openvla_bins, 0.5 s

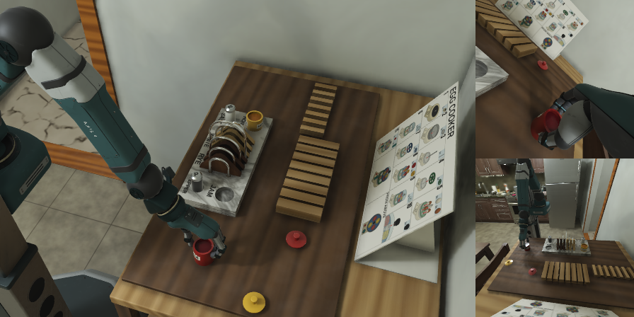R -78 203 1184, 1 68 73, 94 24 -23, 44, tips 15 16 125, 21 75 125, 4 74 126. Base. Camera 1066, 0 -68 -73

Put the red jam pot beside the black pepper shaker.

129 119 124 128 126 126 74 129 136 127 128 122 128 128 126 127 128 128 128
